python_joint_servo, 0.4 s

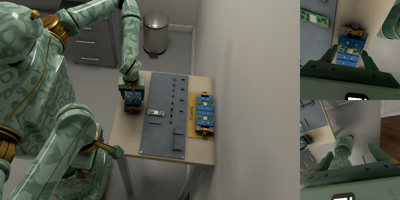R joints 136 54 -95 125 -98 120 -148, 348 -212 1155, 0 0 -100, 0 -100 0, 110. L joints 111 43 -122 127 105 -79 19, 375 186 893, 0 2 -100, -100 -7 0, 75. Torso joints 306. Base. Camera 525 -419 1804, -6 55 -83, 99 13 1
right.servo_j([2.375, 0.935, -1.666, 2.184, -1.719, 2.101, -2.590])
right.gripper.move(0.110)
left.servo_j([1.932, 0.759, -2.128, 2.224, 1.830, -1.380, 0.339])
left.gripper.move(0.075)
torso.move(0.306)
base.move(0.000, 0.000, 0.000)

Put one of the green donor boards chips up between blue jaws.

right.servo_j([2.375, 0.934, -1.666, 2.184, -1.719, 2.101, -2.590])
left.servo_j([1.928, 0.773, -2.126, 2.227, 1.821, -1.372, 0.327])
left.gripper.move(0.080)
